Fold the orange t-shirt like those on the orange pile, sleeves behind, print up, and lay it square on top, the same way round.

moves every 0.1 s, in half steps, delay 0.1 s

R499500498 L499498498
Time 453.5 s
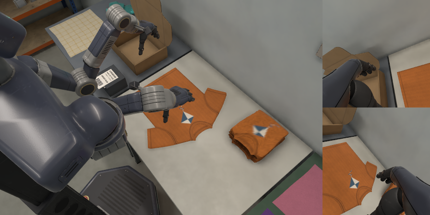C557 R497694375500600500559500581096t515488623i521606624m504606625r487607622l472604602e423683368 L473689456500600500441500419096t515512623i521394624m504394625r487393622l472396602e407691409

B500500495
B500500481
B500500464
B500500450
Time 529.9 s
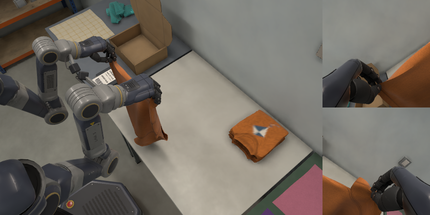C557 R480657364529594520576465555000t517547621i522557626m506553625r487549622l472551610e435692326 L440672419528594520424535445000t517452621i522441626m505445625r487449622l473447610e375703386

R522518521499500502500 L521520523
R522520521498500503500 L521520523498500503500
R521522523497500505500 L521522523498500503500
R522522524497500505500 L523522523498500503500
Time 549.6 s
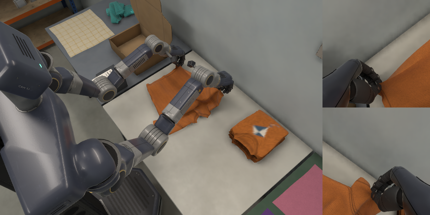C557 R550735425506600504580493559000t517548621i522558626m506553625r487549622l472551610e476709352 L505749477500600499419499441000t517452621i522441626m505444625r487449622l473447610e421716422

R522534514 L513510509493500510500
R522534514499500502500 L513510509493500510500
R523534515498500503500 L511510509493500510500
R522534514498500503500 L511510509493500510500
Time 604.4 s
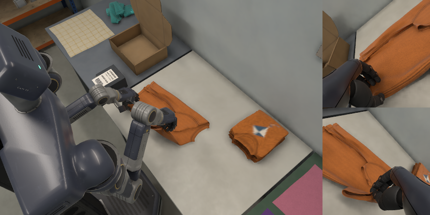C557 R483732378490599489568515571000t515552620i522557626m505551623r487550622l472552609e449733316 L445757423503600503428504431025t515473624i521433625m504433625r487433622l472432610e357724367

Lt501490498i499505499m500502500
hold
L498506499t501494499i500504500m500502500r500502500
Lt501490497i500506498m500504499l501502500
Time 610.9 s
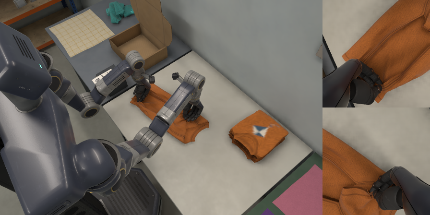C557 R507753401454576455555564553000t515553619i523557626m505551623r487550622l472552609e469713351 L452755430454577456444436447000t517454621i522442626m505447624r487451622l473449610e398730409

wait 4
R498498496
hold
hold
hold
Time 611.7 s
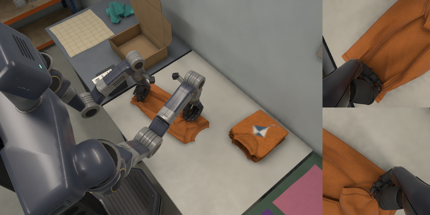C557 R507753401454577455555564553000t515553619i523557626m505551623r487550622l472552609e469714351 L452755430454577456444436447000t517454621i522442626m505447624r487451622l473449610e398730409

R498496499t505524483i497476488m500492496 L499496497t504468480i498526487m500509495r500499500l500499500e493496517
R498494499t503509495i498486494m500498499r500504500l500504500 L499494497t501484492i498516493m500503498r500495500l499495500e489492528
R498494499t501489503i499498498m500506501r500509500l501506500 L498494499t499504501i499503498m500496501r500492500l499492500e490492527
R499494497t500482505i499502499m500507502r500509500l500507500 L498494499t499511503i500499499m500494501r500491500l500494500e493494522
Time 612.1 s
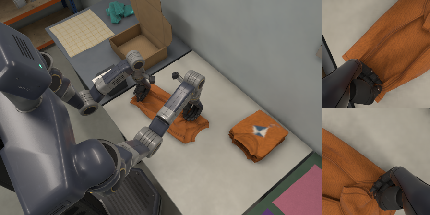C557 R507752401454577455555564553000t515552619i523557626m504552623r487553621l473555609e469713351 L452754430454577456444436447000t517454622i521441626m504446624r487447622l472445610e395729413

R499492497t500476506i498506500m500510502r500509500l500508500 L498494499t498517503i500496499m500490501r500491500l500492500e494494520
Rt501477505i498504500m500506502r500504500l500506500 L499494497t498514502i501496500m500493501r500495500e494494520
R501494498t500488501i499506500m500506500r500506500l500508500 L499494497i500494500m500494500r500494500l500493500e495494518
R499494497t500498500i500503500r500504500l500505500 L498492499t500503500m500497500l500495500e496494517
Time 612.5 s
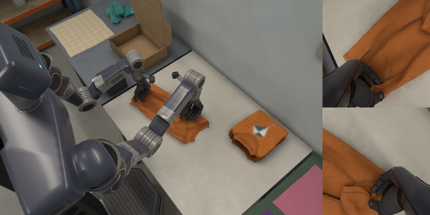C557 R507751401454577455555564553020t515527625i521563625m504562625r487562621l473564609e469713351 L452753430454577456444436447019t514471625i521438625m504437625r487438622l472436610e394728417

R498492499t500499499i500505500m500506500r500506500l500506500 Lt501503500i500495500m500496500r500494500l500494500e496494517
R498494499 L498496499
Rt500499500i500502500 L499496497
L499496497t500501500
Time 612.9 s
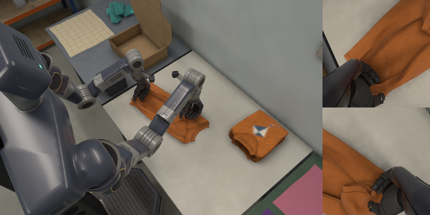C557 R507750401454577455555564553026t515526624i521567625m504567625r487568621l473569609e469713351 L452752430454577456444436447025t515473624i521433625m504433625r487432622l472431610e393728419

R503494499 L502494501e501492517
R505490503 L505490503e501488527
R506486506 L507486507e503484531
R507482507 L509482508e506480535
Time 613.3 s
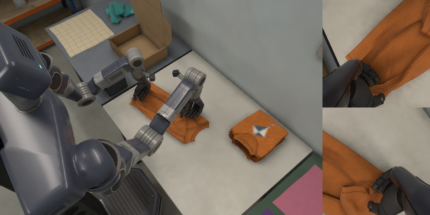C557 R508748402454577455555564553026t515526624i521567625m504567625r487568621l473569609e470711353 L453750431454577456444436447026t515474624i521433625m504433625r487432622l472430610e393725423

R512478508 L511478509e506478538
R515476510 L512478510e509478537
R512478510 L511478509e510478533
R509480508 L509480508e510480528
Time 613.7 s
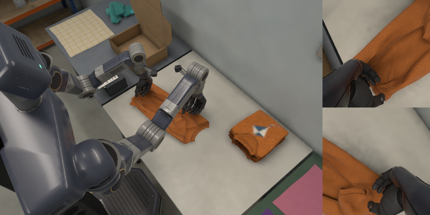C557 R511744405454576455555564553026t515526625i521567625m504567625r487568621l473569609e473707356 L456746433454577456445436447026t515474624i521433625m504433625r487432622l472430610e395721431

R507484504 L507484507e507484522
R505490503 L505488503e507488514
R502494501 L503494499
L501498498
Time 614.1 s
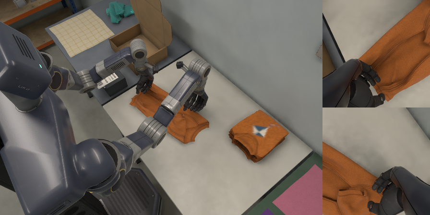C557 R512742406454576455555564553026t515526625i521567625m504567625r487568621l473569609e475705357 L457743435454577456445436447026t515474624i521433625m504433625r487432622l472430610e396718434

hold
hold
R496498499503494499500t500496500i500504500m500504500r500504500l500504500 L496490499502502497500t500504500i500496500m500496500r500496500l500496500
R493496500504488498500t500488500i500512500m500512500r500512500l500512500 L493482500507504493500t500512500i500488500m500488500r500488500l501488500e486494510
R490494501507486497500t500480500i500520500m500519500r500515501l500520500 L492480502509506489500
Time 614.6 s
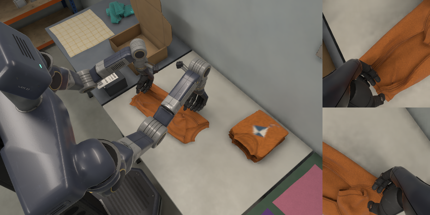C557 R512741406455577455553564556030t515525625i521569625m504570625r487570622l473572609e474706357 L457742435455578457443438447030t515476624i521431625m504431625r487430622l472428610e394718435

R488494500508484496500t500475500i500524500m500524500r500520501l500520498 L489478502508506488500
R488496500509482497500t500474499i500524500m500526500r500525500l500518494 L487476501509508487500
R488496500509482497500t500480498i500516499m500520500r500520499l500514493 L486474500512508486500
R488496500509480497500i500510498r500512499 L484474499512508486500
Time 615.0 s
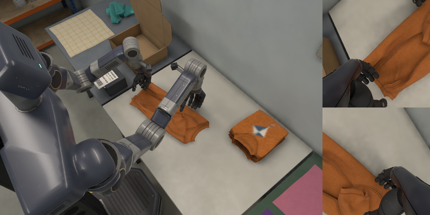C557 R510741407463581455547558566091t515494625i521600626m504600626r487598623l473595607e472709355 L455738436461585466434448446049t515485624i521421625m504421625r487420622l473419610e390719434

R486496500509478497500r500506499l499507497 L484474499513510484500
R484494502509478497500l499505497 L482474498514510483500
R483496501511476495500 L481476497514510483500
R483496501512474496500 L479478496514512483500
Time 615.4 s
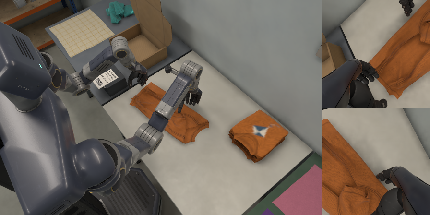C557 R507740408474585455537552577096t515488623i521605625m504606626r487606621l472603603e469712352 L451732437470593477425462446050t515486624i521421625m504421625r487420622l473419610e384721431

R484496499512474496500l500500501 L479482496515512481500
R483496501512474496500 L478486493513512480500
R483498501512474496500l500500501 L477488492512512479500e462524449
R483498501513472494500 L474490492512512479500
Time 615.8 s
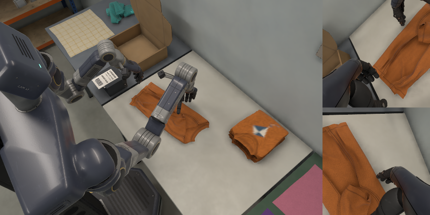C557 R504740408486590459522543588096t515488623i521605624m504606626r487607621l472603603e467715349 L447729436483598489415480451050t515486624i521421625m504421625r487420622l473419610e376726421

R481498500513472494500 L472492491510512481500
R481498500513472494500 L473494487509512479500
R481498500512472496500l500501500 L473494487509512479500
R484500499512472500500 L474494488509512482500
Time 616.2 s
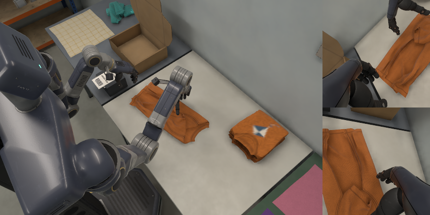C557 R500740409498594467503533594096t515488623i521605624m504606626r487607621l472604602e465719346 L442728435499600497409498458050t515486624i521421625m504421625r487420622l473419610e376733395

R487500498511474502500 L478494490508510484500e604496360
R487502498509476504500 L477496487507510486500e592482390
R484504502509474504500 L474500485507510486500e561476418
R483504501509472504500 L473500487507510486500e540478443
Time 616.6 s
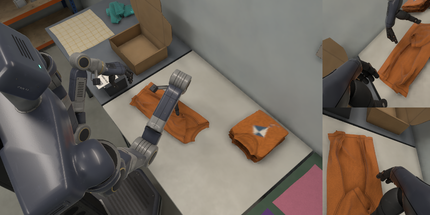C557 R497740410503597474484526595096t515488623i521605624m504606626r487607621l472605602e465720344 L437726433512599503407512465050t515486624i521421625m504421625r487420622l473419610e396730369

R483504501509472504500 L474500488506510487500e529482459
R483506501509472504500 L477500487505508489500e521486471
R484508499508474506500 L482500488505506489500e517488478
R486510500508476506500 L487500491504504493500e509494487
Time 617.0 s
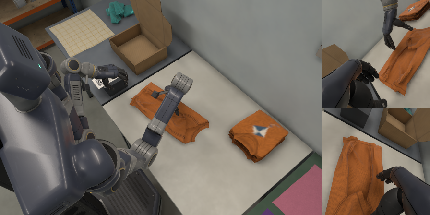C557 R494742411505598482462518591096t515488623i521605624m504606626r487607621l472605602e465721342 L433726431523597506407524472050t515486624i521421625m504421625r487420622l473419610e402726361

R486510500509476504500 Le501498498
R486510500509476504500
R486510500508478503500
R488508500507480504500
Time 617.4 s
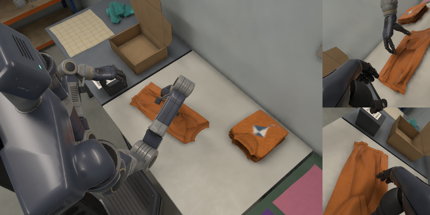C557 R491744411504599490446511583096t515488623i521605624m504606626r487607621l472605602e465722341 L432726430525597508407526473050t515486624i521421625m504421625r487420622l473419610e402726361

R488508500507480504500
R488508500506480502500
R488508500506482502500
R490508501505486503500
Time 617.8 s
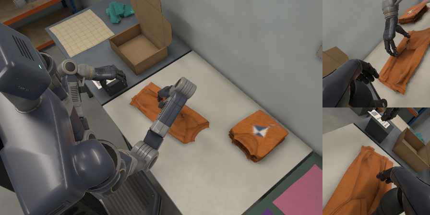C557 R488746412503600495433506574096t515488623i521605624m504606626r487607621l472605602e465722341 L432726430524597507407526473050t515486624i521421625m504421625r487420622l473419610e402726361

R491508499505488503500
R494504498504490501500
hold
hold
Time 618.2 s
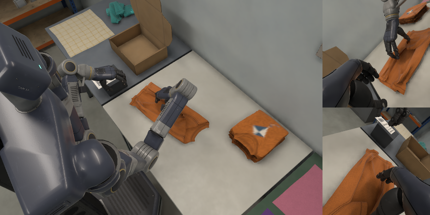C557 R487748412502600498427503569096t515488623i521605624m504606626r487607621l472605602e465722341 L432726430524597507407526473050t515486624i521421625m504421625r487420622l473419610e402726361

hold
R498502499
R498508496
R496512495
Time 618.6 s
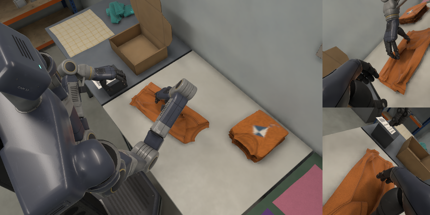C557 R487748412502600498427503569096t515488623i521605624m504606626r487607621l472605602e465722340 L432726430524597507407526473050t515486624i521421625m504421625r487420622l473419610e402726361

R496512495
R498514496
R498516496
R496516495
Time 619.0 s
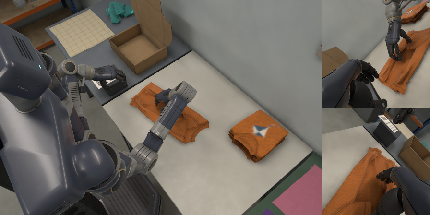C557 R486752411502600498427503569096t515488623i521605624m504606626r487607621l472605602e464723339 L432726430524597507407526473050t515486624i521421625m504421625r487420622l473419610e402726361

R496516495
R495516497
R495514497
R496510495
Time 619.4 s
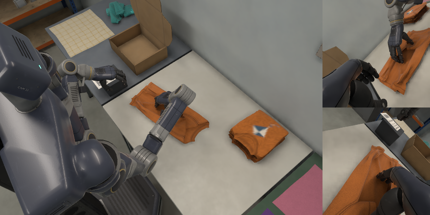C557 R485756411502600498427503569096t515487623i521605624m504606626r487607621l472605602e463724337 L432726430524597507407526473050t515486624i521421625m504421625r487420622l473419610e402726361

R498508496
hold
R498506496
R499506497497504501500e492500502
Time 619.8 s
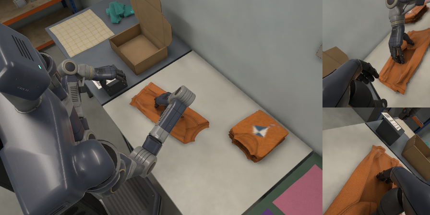C557 R485756411502600499427502569096t515487623i521605624m504607625r487607621l472605602e463725337 L432726430524597508407526473050t515486624i521421625m504421625r487420622l473419610e402726361

R501506496497510501500m500499500
R499504494498512499500t501501500
R501504496498512499500
R502504497498514499500
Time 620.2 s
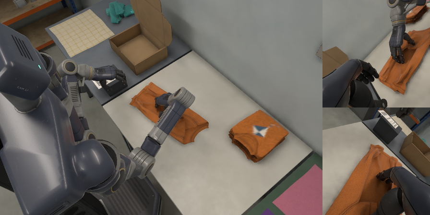C557 R485756410501600499433502574096t514488623i521605624m504607625r487607621l472605602e461725336 L432726430524597507407526473050t515486624i521421625m504421625r487420622l473419610e402726361

R502504494498516499500
R502504494498516499500m499498501
R501504496498516499500t502500501m499497501
R501504496498516499500
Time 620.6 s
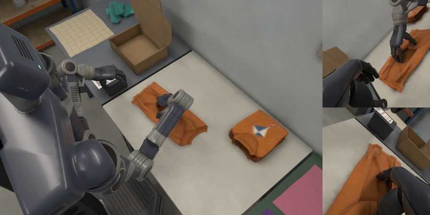C557 R486756410501600499442502581096t515488623i521605624m504608625r487607621l472605602e459727333 L432726430524597507407526473050t515486624i521421625m504421625r487420622l473419610e402726361

R502504494498516499500
R502504494497518501500m500497501
R502504494497518501500
R502504494498518499500m500496501
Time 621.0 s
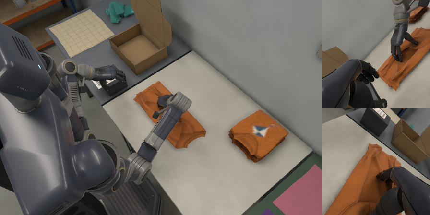C557 R486756409501600498452502588096t516488623i521605624m504607625r487607621l472605602e457728331 L432726430524597507407526473050t515486624i521421625m504421625r487420622l473419610e402726361

R502504494498520499500m499496501
R503504492498520499500
R503504492498520499500t500501501
R502504494497520501500
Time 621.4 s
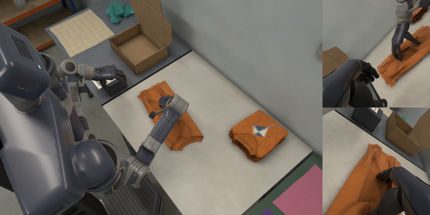C557 R487756408501600499465502594096t516488623i521605624m504606625r487607621l472605602e455729328 L432726430524597507407526473050t515486624i521421625m504421625r487420622l473419610e402726361

R502504494497520501500
Rt501500500
R498506496498506499500t501499500
hold
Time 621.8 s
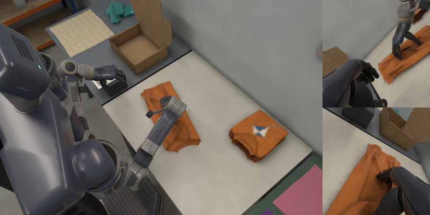C557 R487756408501600499474502597096t515488623i521605624m504605625r487607621l472605602e454730326 L432726430524597507407526473050t515486624i521421625m504421625r487420622l473419610e402726361

Rm499499501
R501504496497500501500m499499500
hold
R499506497497504501500
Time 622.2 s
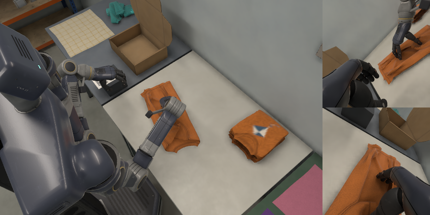C557 R487756408501600498474502597096t515488623i521605624m504606625r487607621l472605602e454730326 L432726430524597507407526473050t515486624i521421625m504421625r487420622l473419610e402726361

R501504496498514499500
R502504494498520499500
R501504491497522501500m500499501
R501504491497522501500
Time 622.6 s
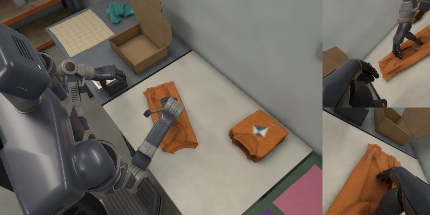C557 R487756407500600498486502599096t515488623i521605624m504606625r487607621l472605602e453731324 L432726430524597507407526473050t515486624i521421625m504421625r487420622l473419610e402726361

R502504494498522499500
R502504494498522499500
R501504491497522501500
R501506491499524502500
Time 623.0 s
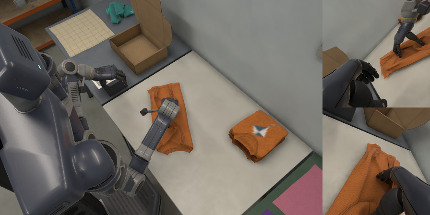C557 R487756406500600498502502600096t515488623i521605624m504607625r487607621l472605602e451732321 L432726430524597507407526473050t515486624i521421625m504421625r487420622l473419610e402726361

R500506493499524502500
R501504491497522501500
R501504491497522501500
R498506492497522501500
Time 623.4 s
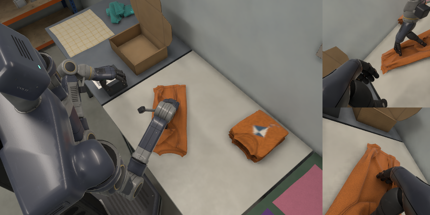C557 R488756405499600498519502598096t515488623i521605624m504607625r487607621l472605602e449732318 L432726430524597507407526473050t515486624i521421625m504421625r487420622l473419610e402726361

R498506492498522499500m499497501
R499504490498522499500t500501500
R499504490497522501500
R498506492497522501500
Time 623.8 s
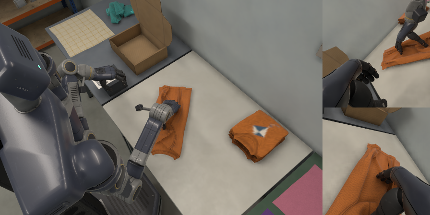C557 R488756404500600499534501594096t515488623i521605624m504606626r487607621l472605602e448733315 L432726430524597507407526473050t515486624i521421625m504421625r487420622l473419610e402726361

R498506492497522501500t501500500
R498506492499522502500
R498506492499520502500
R499506490497520501500t501501500
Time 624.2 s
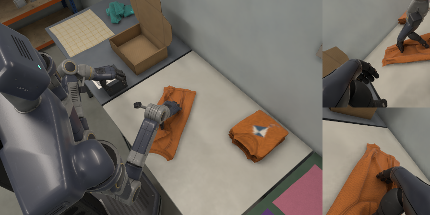C557 R487756403499600499548501588096t515488623i521605624m504606626r487607621l472605602e448733314 L432726430524597507407526473050t515486624i521421625m504421625r487420622l473419610e402726361

R499506490497520501500m500498500
R498506492497520501500t502501500
R498504492497518501500t502502501
R498504492499518502500
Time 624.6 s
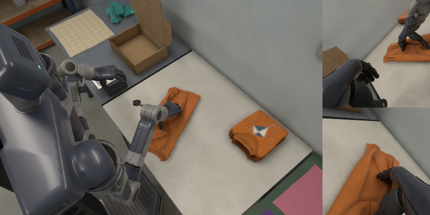C557 R488756402499600499560501580096t515489623i521605624m504606625r487607621l472605602e447733313 L432726430524597507407526473050t515486624i521421625m504421625r487420622l473419610e402726361

R497504491499518502500
R496504492499518502500t501502500
R497506493499516502500
R497506493497516501500
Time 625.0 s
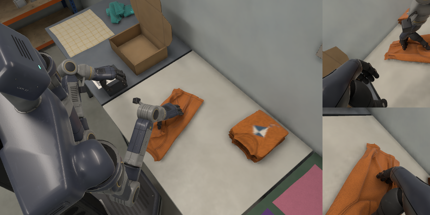C557 R487756401499600499569501572096t515490623i521605624m504606625r487607621l472605602e447733313 L432726430524597507407526473050t515486624i521421625m504421625r487420622l473419610e402726361

R498504492497516501500m499499501
R498504492499514502500t502501500
R497506493499514502500
R497506493499514502500
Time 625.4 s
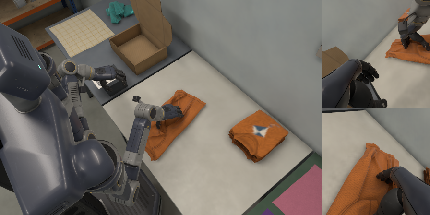C557 R487756400499600499577502564096t516492623i521605624m504607625r487607621l472605602e447733313 L432726430524597507407526473050t515486624i521421625m504421625r487420622l473419610e402726361

R497506493497512501500
R497506493497510501500m499497501
hold
hold
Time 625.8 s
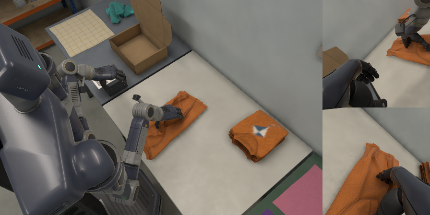C557 R487756399499600499581501559096t516492623i521605624m504607625r487607621l472605602e447733313 L432726430524597507407526473050t515486624i521421625m504421625r487420622l473419610e402726361

Rm499497500
hold
R498504496499502502500m499497500
R496504495499504502500m499497501
R496504495499506502500
R495504497499508502500
R493506496499508502500t500501500
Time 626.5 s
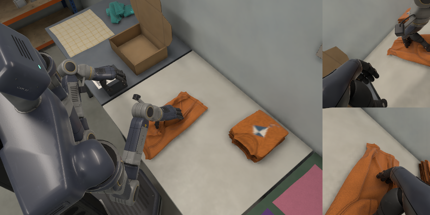C557 R487756399499600499582502557096t516492623i521605624m503606625r487607621l472605602e447733313 L432726430524597507407526473050t515486624i521421625m504421625r487420622l473419610e402726361

R494506494499508502500
R493506493499508502500m500497501
R493506493499508502500
R491504492499506502500
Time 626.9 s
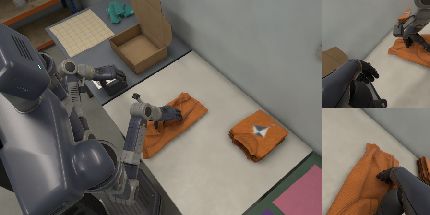C557 R486756398499600499585501552096t516493623i521605624m503607625r487607621l472605602e447733313 L432726430524597507407526473050t515486624i521421625m504421625r487420622l473419610e402726361

R489506491499504502500m500497501
R489506491
R489504491499502502500
R488506490
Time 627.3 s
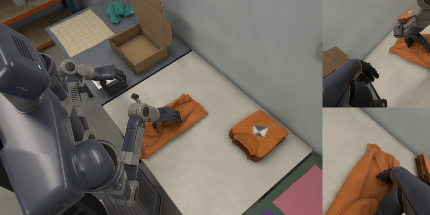C557 R484756397499600500587501550096t516493623i521605624m504607625r487607621l472605602e446733312 L432726430524597507407526473050t515486624i521421625m504421625r487420622l473419610e402726361

R488506490499502502500
R488506490
R488506490496502502500m501496500
R488504490
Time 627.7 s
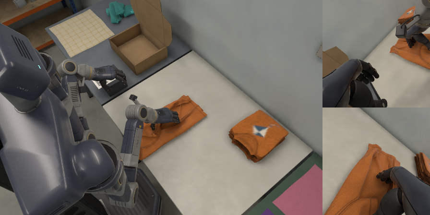C557 R482756395499600500587501549096t516493623i521605624m504607625r487607621l472605602e446733310 L432726430524597507407526473050t515486624i521421625m504421625r487420622l473419610e402726361

R489504491499502502500
R489504491
R490504493
R493504496
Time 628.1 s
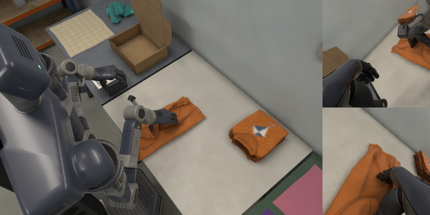C557 R480756394498600499588502548096t516493623i521605624m505605625r487607621l472605602e446733309 L432726430524597507407526473050t515486624i521421625m504421625r487420622l473419610e402726361

hold
Rm499498501
hold
hold
hold
Rm500498501
Rm500499501
hold
R498506496
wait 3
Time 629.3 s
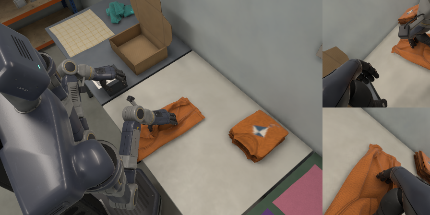C557 R480756394499600499588502548096t515493623i521605624m504606625r487607621l472605602e446733309 L432726430524597507407526473050t515486624i521421625m504421625r487420622l473419610e402726361

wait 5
Rm499499500
hold
Rt499500500
hold
hold
hold
Rm500499501
R498504496499500502500t500500501
R496504495499498502500
R494506494499496502500t501500500m500499500
R493506496499496502500t501499499
R492506494499494502500
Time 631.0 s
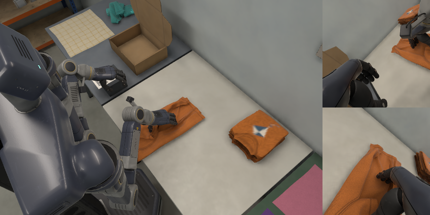C557 R479756394498600499586502550096t516493623i521605624m504608625r487607621l472605602e446734308 L432726430524597507407526473050t515486624i521421625m504421625r487420622l473419610e402726361

R492504494499494502500
R492504494499494502500t500500501m501497501
R491504496499494502500t500501501
R491504496t499500500m501496501
